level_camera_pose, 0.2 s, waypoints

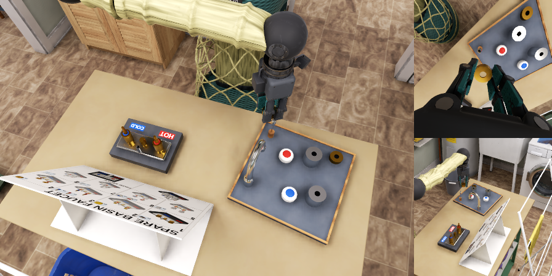R 115 639 438, 0 100 -1, 22 -1 -98, 33. Camera 834, -6 87 49, 100 7 0
R529660359500600499522499402033

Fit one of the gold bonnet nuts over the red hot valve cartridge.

R517653358500600500538500407030
